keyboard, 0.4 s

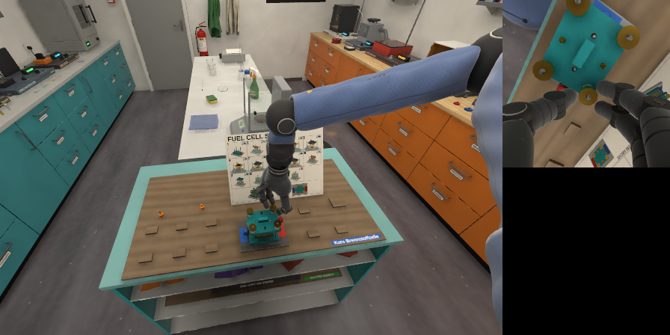R 80 617 471, 0 100 1, -60 0 80, 24, tips 0 -24 177, 15 22 178, -15 23 178. Base. Head -4 42. Camera 753, 0 67 74, 100 0 0

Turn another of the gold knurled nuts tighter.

> r3 w1 q41
